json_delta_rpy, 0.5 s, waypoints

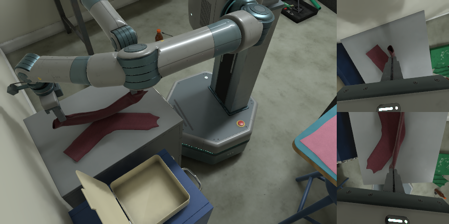R 474 102 103, 0 -4 -100, 5 -100 4, 2. L 762 115 104, 0 -4 -100, 5 -100 4, 3. Base. Camera 618 797 893, -23 -55 -81, -91 41 -2

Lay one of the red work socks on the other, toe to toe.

{"right": {"position": {"x": -3.2, "y": 68.0, "z": -66.9}, "rotation": {"roll": 0.3, "pitch": -0.2, "yaw": 0.0}, "grip": 0.00}, "left": {"position": {"x": -3.3, "y": 68.2, "z": -67.3}, "rotation": {"roll": 0.1, "pitch": 0.0, "yaw": -0.1}, "grip": 0.01}, "base": {"forward": 0.0, "left": -0.1, "turn_left": 0.0}}
